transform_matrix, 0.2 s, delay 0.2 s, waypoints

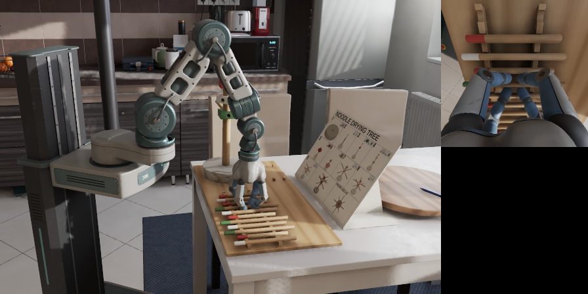R 444 134 787, 0 0 -100, 98 -22 0, 22, tips 0 -21 157, 21 0 156, 0 20 156, -21 0 156. Base. Camera 816 -1087 1439, -34 88 -34, 93 36 1
matrix: 0.215 0.977 0.000 0.444 0.977 -0.215 0.002 0.134 0.002 -0.001 -1.000 0.787; gripper: 0.022; thumb: 0.000 -0.021 0.157; index: 0.021 0.000 0.156; middle: 0.000 0.020 0.156; ring: -0.021 0.000 0.156
base: 0.000 0.000 0.000

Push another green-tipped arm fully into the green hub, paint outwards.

matrix: 0.213 0.977 0.001 0.444 0.977 -0.213 -0.003 0.134 -0.002 0.001 -1.000 0.785; gripper: 0.023; thumb: 0.000 -0.020 0.158; index: 0.019 0.000 0.158; middle: 0.000 0.025 0.158; ring: -0.020 0.000 0.157
